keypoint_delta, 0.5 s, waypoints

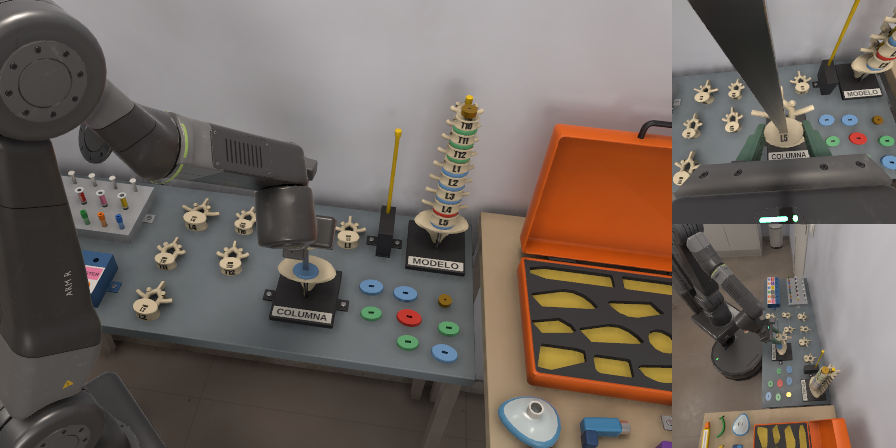R -28 716 654, 9 79 61, 99 0 -14, 51. Base. Camera 903, 2 72 69, 100 -3 0

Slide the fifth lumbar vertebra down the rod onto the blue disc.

R501570500504500499495500501 B500500500
